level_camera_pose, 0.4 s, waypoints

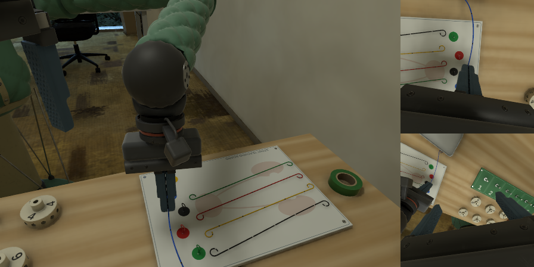R -153 117 143, 0 100 0, -52 0 -86, 110. L -50 337 287, 3 98 -20, -99 0 -14, 1. Camera 407, 1 57 82, 100 -1 0
R462529286500600500448500414110 L488584322503598480401500486001

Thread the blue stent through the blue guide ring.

L494586322506598480404500471004
